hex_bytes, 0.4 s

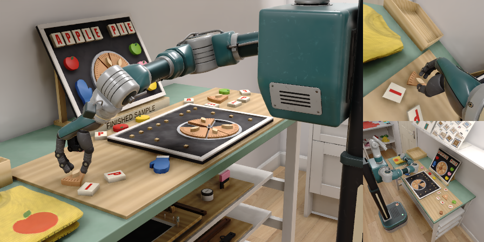R -252 437 1035, -3 100 1, -96 -3 28, 22, tips 15 28 124, 24 66 125, 6 66 125, -10 41 66, -21 39 60. Base. Camera 480, -1 30 95, 100 2 0

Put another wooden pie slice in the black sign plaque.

8007F886D800800800C41800800800800800800800800800800800800800800800800800800
